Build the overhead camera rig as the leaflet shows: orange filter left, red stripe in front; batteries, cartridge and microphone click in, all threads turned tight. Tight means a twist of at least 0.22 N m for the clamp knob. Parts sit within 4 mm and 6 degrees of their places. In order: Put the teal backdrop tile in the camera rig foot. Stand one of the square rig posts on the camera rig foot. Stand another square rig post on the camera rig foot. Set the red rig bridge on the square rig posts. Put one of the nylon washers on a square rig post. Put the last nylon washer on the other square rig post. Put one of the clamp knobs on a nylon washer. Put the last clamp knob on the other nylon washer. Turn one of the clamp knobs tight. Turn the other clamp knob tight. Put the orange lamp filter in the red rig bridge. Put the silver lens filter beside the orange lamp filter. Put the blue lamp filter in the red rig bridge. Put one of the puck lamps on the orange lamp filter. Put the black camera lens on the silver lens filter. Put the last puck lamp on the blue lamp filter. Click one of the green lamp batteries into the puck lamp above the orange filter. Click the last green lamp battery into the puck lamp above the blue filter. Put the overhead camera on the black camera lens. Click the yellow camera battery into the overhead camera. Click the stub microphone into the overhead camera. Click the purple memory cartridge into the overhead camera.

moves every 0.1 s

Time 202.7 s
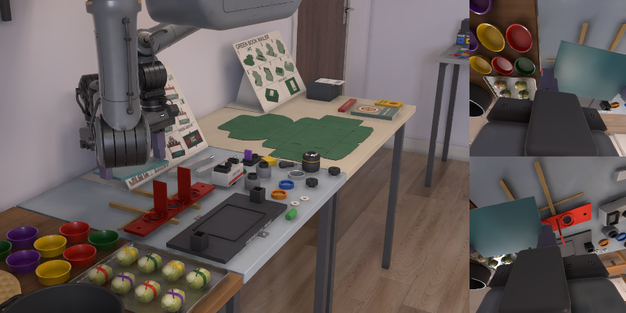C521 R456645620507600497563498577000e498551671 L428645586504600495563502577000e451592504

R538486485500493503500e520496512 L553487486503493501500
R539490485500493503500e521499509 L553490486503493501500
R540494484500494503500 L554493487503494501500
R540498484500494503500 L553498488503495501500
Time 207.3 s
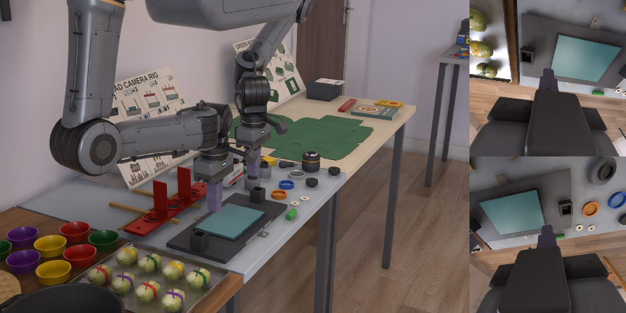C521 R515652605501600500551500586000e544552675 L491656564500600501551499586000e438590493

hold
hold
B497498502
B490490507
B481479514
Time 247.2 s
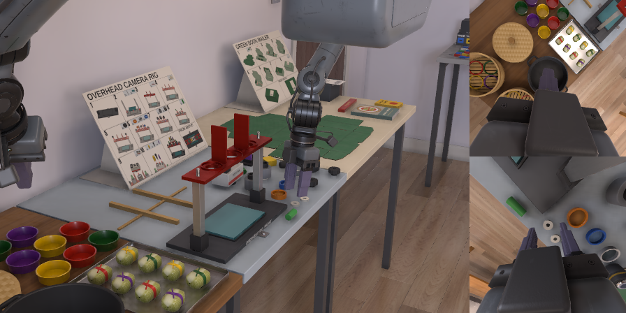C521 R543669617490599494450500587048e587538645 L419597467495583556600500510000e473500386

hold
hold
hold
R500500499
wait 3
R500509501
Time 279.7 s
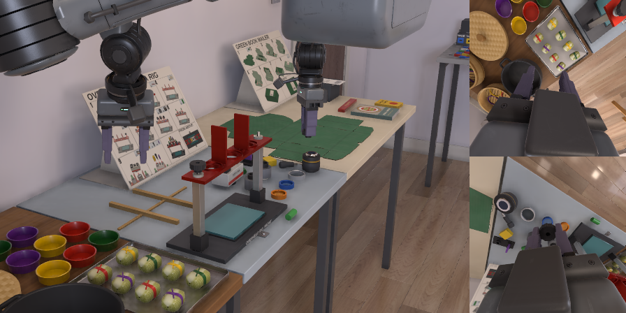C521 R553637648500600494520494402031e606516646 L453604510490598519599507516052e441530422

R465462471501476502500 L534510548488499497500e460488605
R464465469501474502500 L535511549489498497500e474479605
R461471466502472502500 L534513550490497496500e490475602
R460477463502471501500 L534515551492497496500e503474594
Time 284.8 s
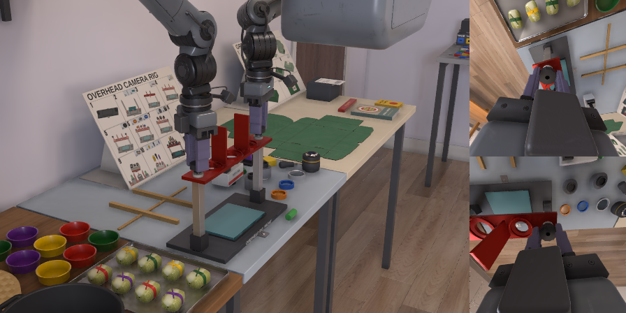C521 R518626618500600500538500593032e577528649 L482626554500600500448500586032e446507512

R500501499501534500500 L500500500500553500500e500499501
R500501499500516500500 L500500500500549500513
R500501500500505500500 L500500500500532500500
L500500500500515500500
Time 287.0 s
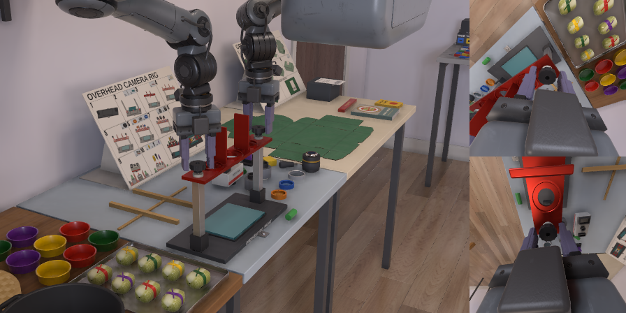C521 R518626617501600501404501529045e575526650 L482626554500600500407500464045e442526502

R500500500500449500500e498495501 L500500501500446500500e500505498
R500500500500449500500 L500501500500446500500e500498501
R500500500500449500500 L499500500500446500500e500497501
R501500500500449499500 L500500500500446500500e500500500
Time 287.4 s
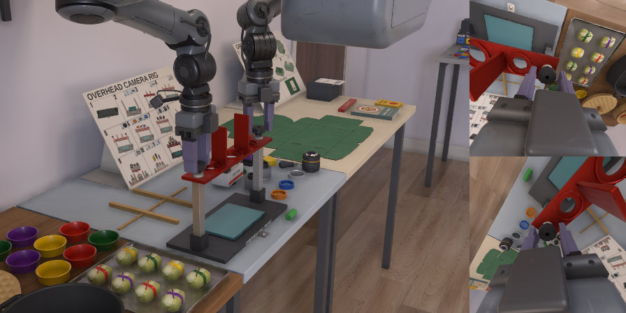C521 R518626617500600501407500462045e574524650 L482626554500600500454500411045e442527501

R500500500500449499500 L501500500500446500500e500499501
R499500500499449500500 L500500500500446500500e500500500
R500500500499449500500 L500499500500446500500e501503500
R501500501500449500500 L500500500499446500500e500501500
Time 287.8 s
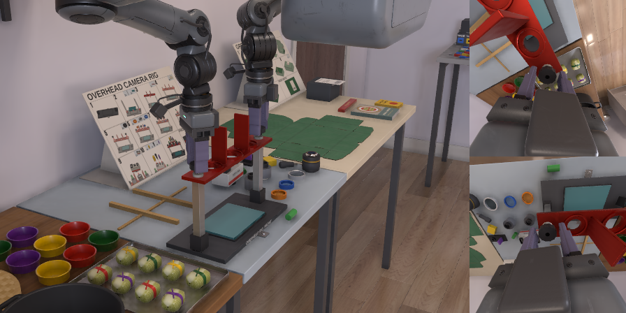C521 R518627617500600500461501408045e573522651 L482626554500600500534500406045e442528501

R500500500500449500500 L500501500499447500500e500501500
R500500500500449499500 L500500500500446500500e500499500
R500500500500449499500 L500500500500446500500e499500498
R499500500500449500500 L500500500500446500500e500498501
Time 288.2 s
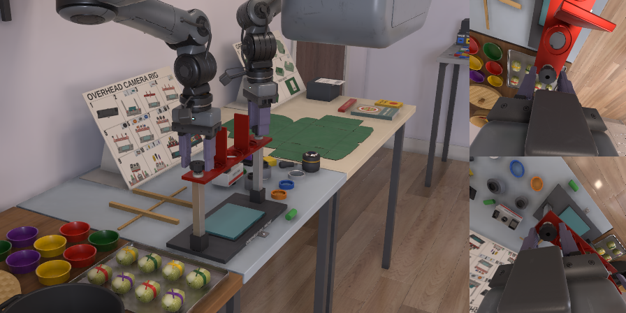C521 R518626618501600501547501411045e572521651 L482626554500600500596500471045e442528501

R500500500499449500500 L500500500500446500500
R500500500499449499500 L500500500500450500500
R500500500500449500500 L500500499500469500500e500506497
R500500500500452500482 L500500499500489500482
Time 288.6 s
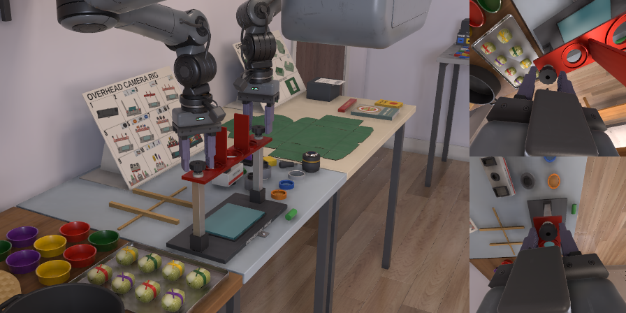C521 R518627617500600501595500470045e571519651 L482626554500600500593500538045e442530500

R500500500500468500500 L500500500500496500500
R500500500500485500500 L500500500500495500500
hold
hold
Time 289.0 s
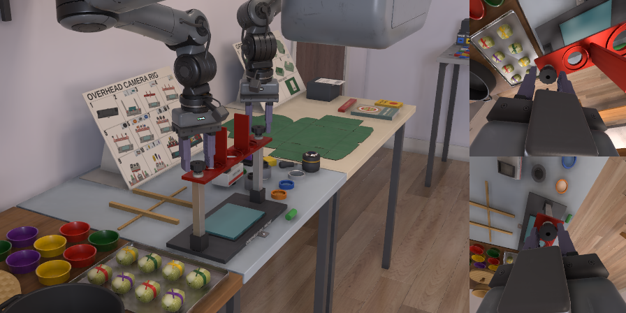C521 R518627617500600501600500501033e571519651 L482626554500600500590500544038e442531499

R500500500500500500500
hold
hold
hold
R500500500500522500500e498498500 L500500500500523500500
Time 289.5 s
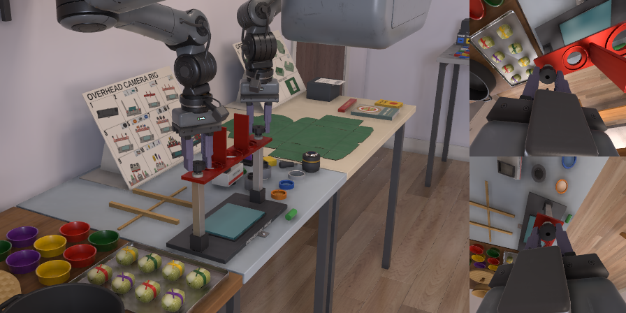C521 R518627617500600501600500496032e571519651 L482626554500600500592500539033e442531499

R500500500500544500500 L500500500500546500500
R500500500500550500500 L500500500500553500500
R500500500500551500500 L500500500500553500500e500484507
R500500501501551500500 L500500500500553500500
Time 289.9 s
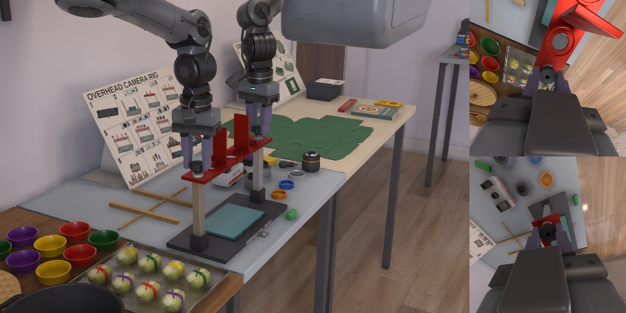C521 R518627617500600500576500435032e572520651 L482626554500600500596500470033e442525502

R500500501501551500500 L500500500500554500500
R500500500501551501500 L500500500500554500500e502483509
R500500500501551501500 L500500500500554500500
R500500501501551500500e501502500 L500500500500553500500
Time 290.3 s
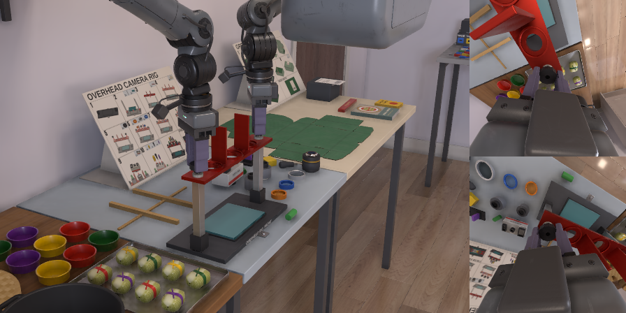C521 R518627617500600500499500400032e573522651 L482626554500600500534500406033e442518506

R500500501501552500500 L501500500500553500500
R500500500501552500500 L501500500500554500500e507482513
R500500500501551500500 L500500500500554500500
R500500500501551500500 L500500499500554500500
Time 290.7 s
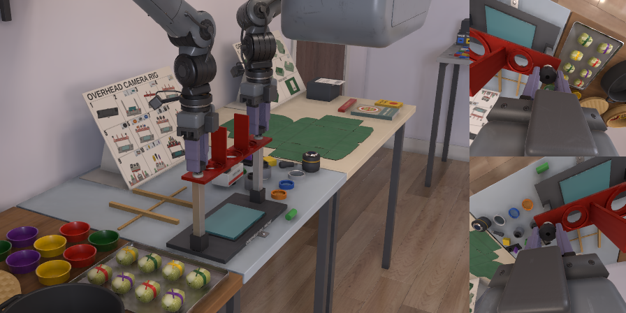C521 R518627617501600500428500430032e574523650 L482626555500600500454500411033e445510510

R500500500501551500500 L500500499500553500500e503491505
R501500501501551500500e500501500 L500500499500553500500e502497503
R501500501501551500500 L500500500500554500500e500499501
R500500500501552500500 L500500500500554500500e499502499
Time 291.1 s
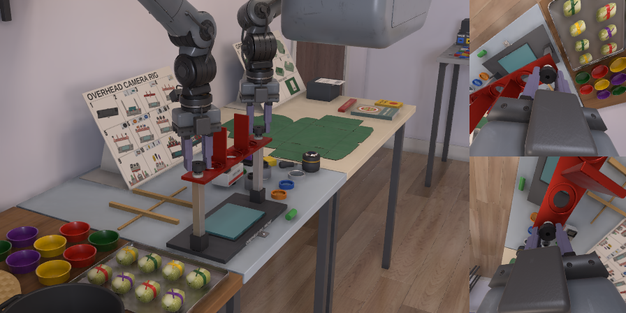C521 R518627617500600500400500502032e575524650 L482626555500600500404500473033e446507512

R500500500501551500500 L500500500500553500500e500500500
R500500500501551500500 L500500499500554500500e499500500
R500500500500551500500 L500500500500554500500e501499501
R500500500500551500500 L500501500500553500500e500499501
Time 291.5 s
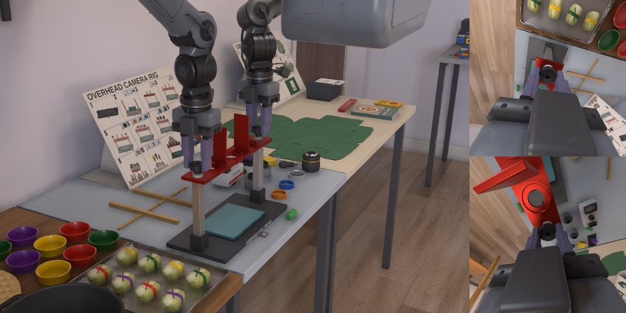C521 R518627617501600500430500572032e575526650 L482626555500600500415500552033e446507512

R500500500501551501500 L500501500500554500500e500501500
R499500500501552501500 L500500499500554500500e502500501
R499500500501552500500 L500501500500553500500e500501500
R499500500501551500500 L500501500500553500500
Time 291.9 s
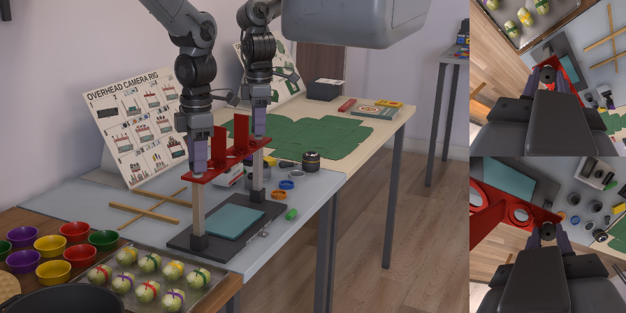C521 R518627617501600500492500600032e576527650 L482626554500600500470500595033e446507512

R500500501501551501500 L500501500500551500512e505489507
R500500501501551501500 L500500500500534500500
R500500501501548500513 L500500500500515500500
R500500501501532500500 L500500500500505500500
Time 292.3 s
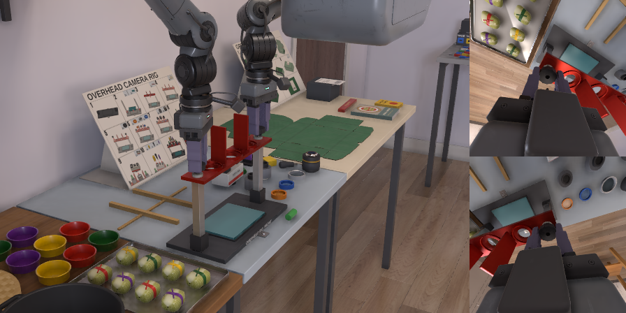C521 R518627617501600500568500574032e577528649 L482626554500600500523500597041e448504514

R500500501501515500500
hold
R500500500500501500500
hold
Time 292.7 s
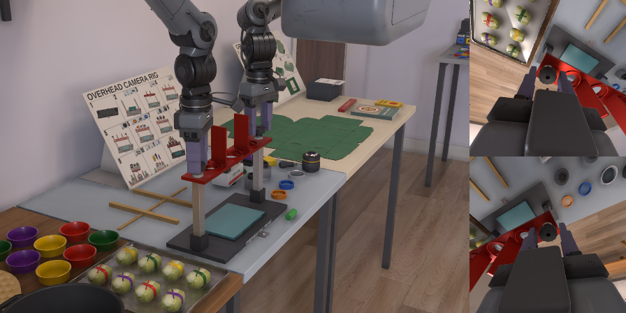C521 R518627618500600500573499568045e577529649 L482626554500600500523500597045e448504514

hold
hold
hold
R500500499500478500500 L500500500500478500500
R500500499500456500500 L500500500500455500500
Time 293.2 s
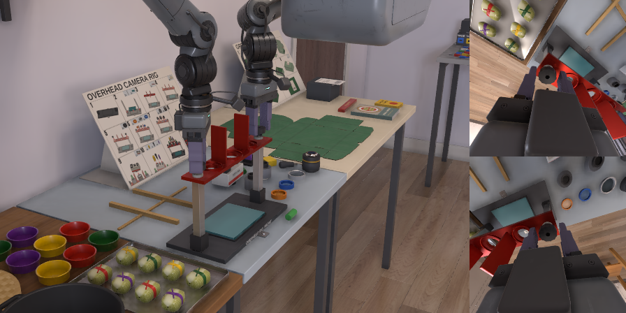C521 R518627617500600501556499583045e577529649 L482626554500600500499500600045e447505513

R500500500500450500500 L500501500500447500500
R500500501500449499500 L500501500500446500500
R500500500500449499500e496494502 L500500500499446500500
R499500500500449500500 L499500500499447500500
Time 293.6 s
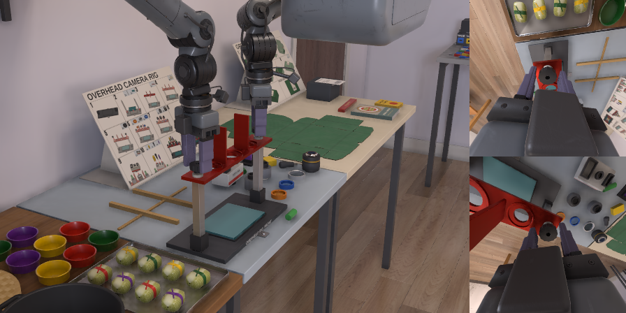C521 R518627617500600501481499598045e576527649 L482626554500600500426500567045e444513509

R500500501500449500500 L500500500500447500500
R501500500500449499500 L500500500500447500500
R500500500500449499500 L500500500500447500500
R499500500500449500500 L500500500500446501500e499513494
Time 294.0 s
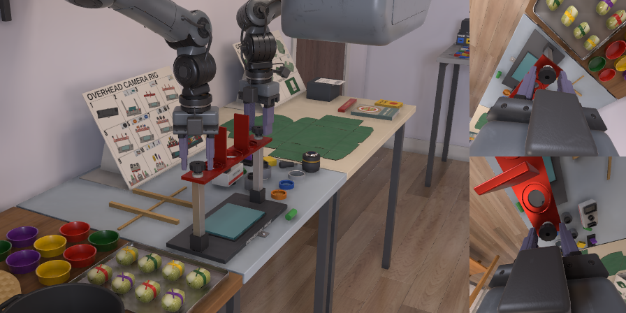C521 R518627618501600501417500556045e575526649 L482626554500600500400500492045e442521504

R500500500499450500500 L500500500500447501500
R501500500499450500500e497493501 L500500500500447500500
R500500500500449500500 L500500500500446500500
R499499500500449500500 L500500500500447500500e501509497
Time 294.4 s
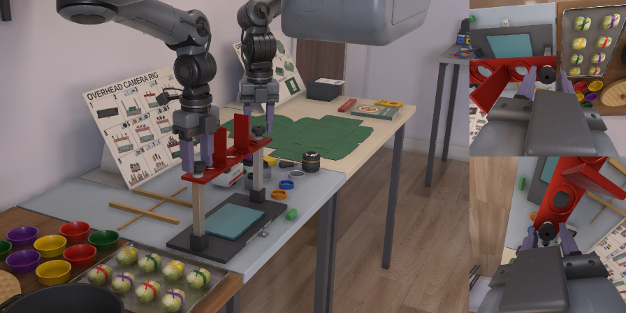C521 R518627617500600501402500482045e575524650 L482626554500600500438500422045e442528501

R501500500500449499500 L500500500500447500500e500502499
R500500500500449499500 L500500500500447500500e500498501
R499500500500449500500 L500500500500447500500e500500500
R500500500500449500500 L500500500500446500500e500498501
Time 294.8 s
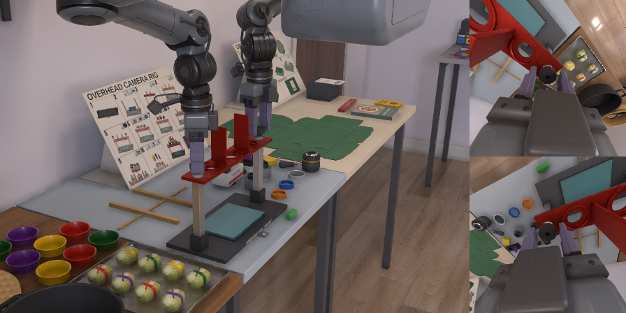C521 R518627618500600501443501418045e573523650 L482626554500600500515500401045e442528501

R501500500500449500500 L501501500499446500500e501500502
R500500500499449500500 L500500500500447500500e501505499
R500500500499449499500 L500500500500447500500e500502499
R500500500500449499500 L500500499500446500500e500500500
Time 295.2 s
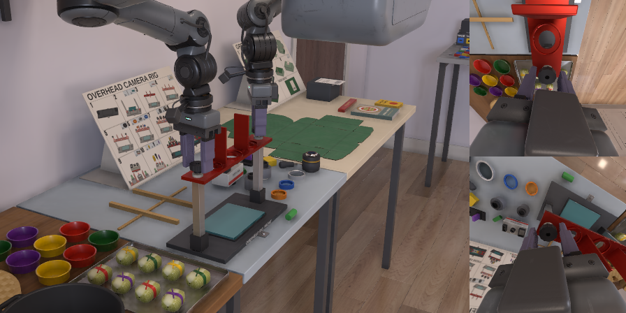C521 R518627617501600501518500402045e573521650 L482627554500600500582500443045e442529500

R499500500500449500500 L500500500500446500500e500498501
R500500500500449500500 L500500500500447500500e500500500
R500500500500449500500 L500500500500447500500e500498501
R500500500499449499500 L500500500500450500500
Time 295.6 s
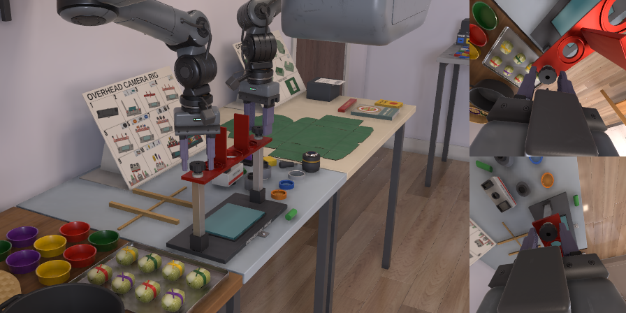C521 R518627617500600501582500443045e571519651 L482627554500600500598500521045e442528501

R500500500499449499500 L500500500500469500500
R500500500500452500482 L500500500500489500482
R500500500500468500500 L500500500500496500500
R500500500500486500500 L500500500500496500500
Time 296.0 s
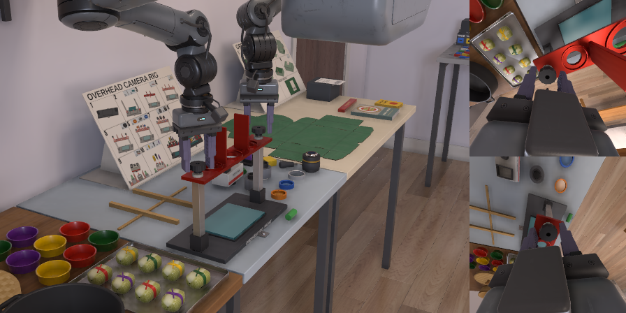C521 R518627618501600501600500498045e570518651 L482627554500600500591500541045e442530500

R500500500500495500500 L499500500500497500500
hold
L500500500
hold
hold
R500500500500500500493
R500500500500500500504
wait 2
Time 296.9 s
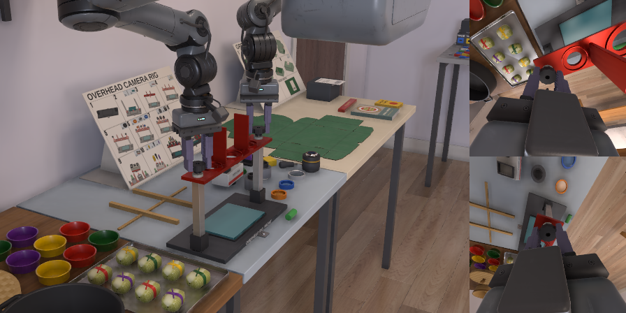C521 R518627618500600501600500500033e570518651 L482626554500600500590500543032e442530500

R500500500500522500500 L500500500500523500500e499491504
R500500500500544500500 L500500500500545500500
R500500500500551500500 L500500500500552500500
R500500500501551501500e502502500 L500500500500553500500e500483507
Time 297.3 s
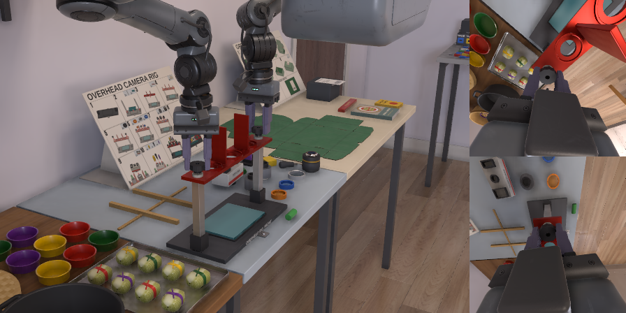C521 R518627617501600500587500450033e572520651 L482627554500600500600500490032e442526502

R500500500501551501500 L500500500500554500500
R499500500500551501500 L500500500500554500500
R499500500501551501500 L500500500500553500500e503484510
R499500500501552500500 L500500500500553500500
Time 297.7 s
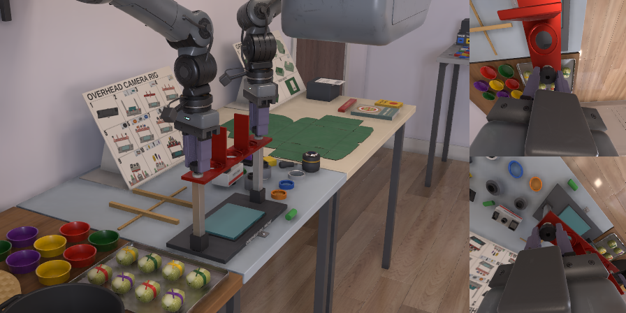C521 R518627617501600500526500404033e573521650 L482627555500600500561500421032e443518506

R500500501501551501500 L500500500500554500500e504483510
R500500501501551501500e503501500 L500500499500554500500
R500500501501551501500 L500500499500553500500
R499500501501551500500 L500500500499553500500
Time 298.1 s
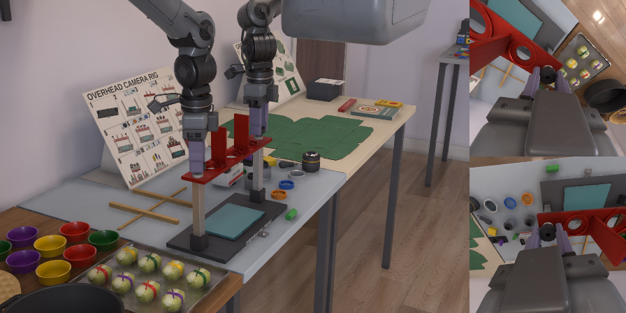C521 R518627617500600500459500409033e574523650 L482627554500600501493501400032e445511510

R500500500501551500500 L500500500499553500500e504491506
R500500500501552500500 L500500499500554500500e500499500
R500500500501552500500 L500500499500554500500e501500502
R500500501501551500500 L500500499500553500500e500500500
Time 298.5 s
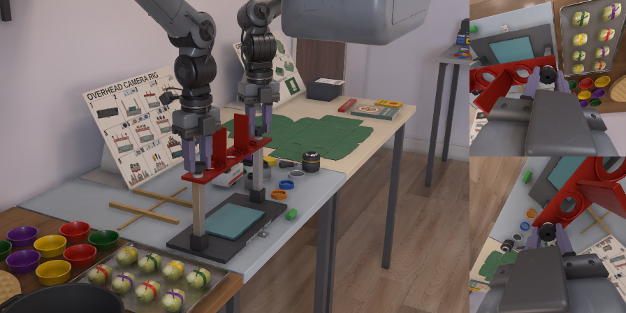C521 R518627617500600500403500474033e575525650 L482627554500600500416500445032e445509511

R500500501501551500500 L500500500500553500500e500499500
R500500501501551500500 L500500500500554500500e501501502
R500500500501551500500e500502500 L500500500500553500500e501501501
R500500500501552500500 L500500500500553500500e502498503
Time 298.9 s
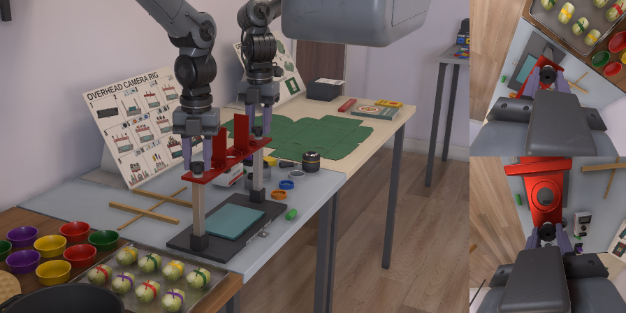C521 R518627617500600500413500549033e576526650 L482627554500600500403500523032e446509511

R500500501500551500500 L500500500500554500500e500500500
R500500501500551500500 L500500500500554500500e500500500
R500500500501551500500 L500500500500553500500e500500500
R500500500501551500500 L500500500500553500500e500500500
